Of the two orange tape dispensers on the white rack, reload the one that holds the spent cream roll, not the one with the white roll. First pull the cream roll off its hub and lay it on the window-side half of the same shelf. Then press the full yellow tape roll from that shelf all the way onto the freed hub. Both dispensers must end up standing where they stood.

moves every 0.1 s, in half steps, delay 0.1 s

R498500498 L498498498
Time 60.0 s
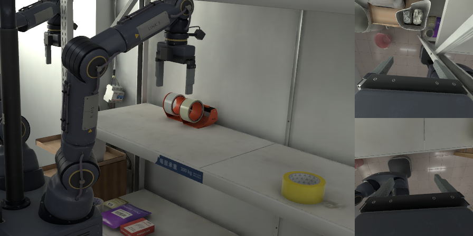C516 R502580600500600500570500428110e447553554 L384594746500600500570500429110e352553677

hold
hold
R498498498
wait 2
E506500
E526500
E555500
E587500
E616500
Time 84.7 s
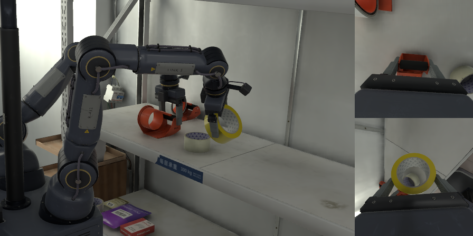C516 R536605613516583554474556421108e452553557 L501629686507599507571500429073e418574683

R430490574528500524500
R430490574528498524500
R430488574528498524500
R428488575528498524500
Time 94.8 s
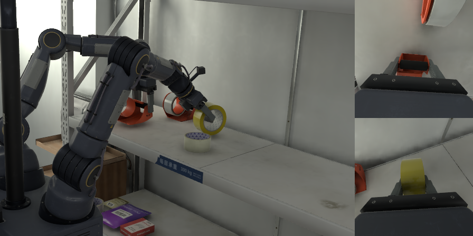C516 R534620676563571532546500411047e470555588 L474626713507599507571500429073e393564693

R493510496
hold
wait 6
R498500500500500500527
hold
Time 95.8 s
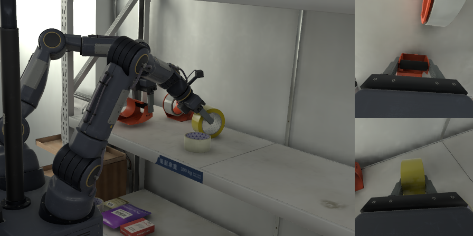C516 R533622675563571532545500411047e469555587 L474626713507599507571500429073e393564693

hold
hold
hold
hold
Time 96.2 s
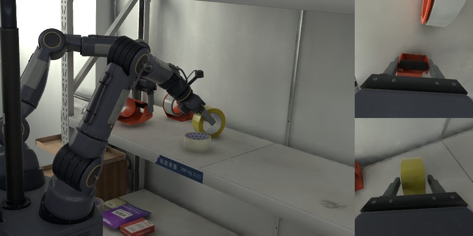C516 R533622675563571532545500411074e469555587 L474626713507599507571500429073e393564693

R489486494
R470468486
R452448476502500500535
R439432467502502502500
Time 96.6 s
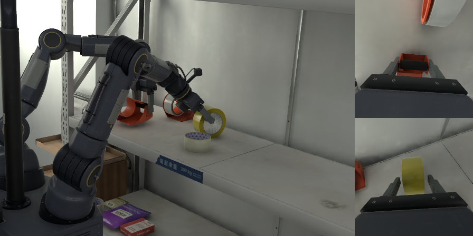C516 R531619674563571532545500411074e468554585 L474626713507599507571500429073e393564693

R447436469504506509500
R472464478510512520500
R494486489513516527500
R505496493513518529500
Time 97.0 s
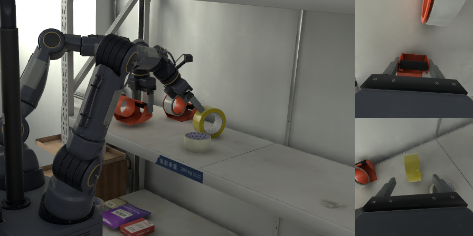C516 R521608668559574532541507409107e463553575 L474626713507599507571500429073e393564693

R507500493515520529500
R507500493515520527500
R509500496515520527500
R507500497515518527500
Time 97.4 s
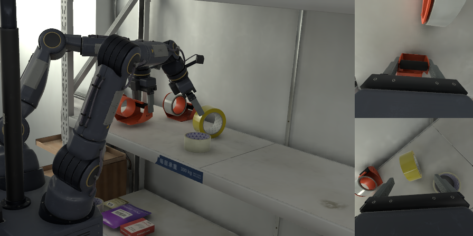C516 R523608667547582533524524406109e465553576 L474626713507599507571500429073e393564693

R507500495515518529500
R505500495515518529500
R505500497515518527500
R507498497515520527500
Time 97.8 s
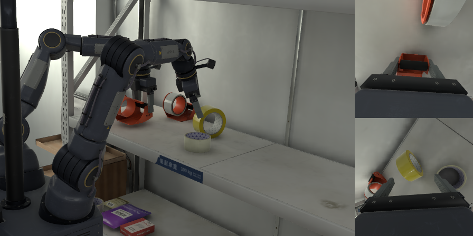C516 R525608667533587536504537407109e467554576 L474626713507599507571500429073e393564693

R507498495515518527500
R505498497515518527500
R505498497515518527500
R505498497515518527500
